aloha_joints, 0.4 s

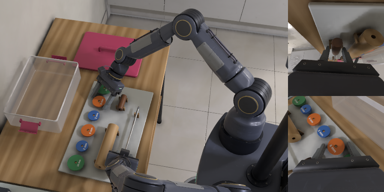R joints 13 57 2 75 35 36 77, 643 -161 29, 34 59 -73, 87 -50 0, 72. L joints 11 46 13 113 42 17 46, 459 49 37, 17 -63 -75, 98 7 17, 40. Torso joints 503. Base. Camera 202 624 1303, 17 -55 -81, -95 -30 0
[0.196, 0.797, 0.222, 1.966, 0.729, 0.296, 0.801, 0.36, 0.233, 0.997, 0.042, 1.311, 0.615, 0.631, 1.346, 0.65, 0.503, 0.000, 0.000, 0.000]

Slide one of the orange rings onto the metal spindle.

[0.208, 0.806, 0.233, 1.968, 0.731, 0.279, 0.786, 0.00, 0.229, 1.002, 0.039, 1.310, 0.612, 0.622, 1.345, 0.29, 0.503, 0.000, 0.000, 0.000]
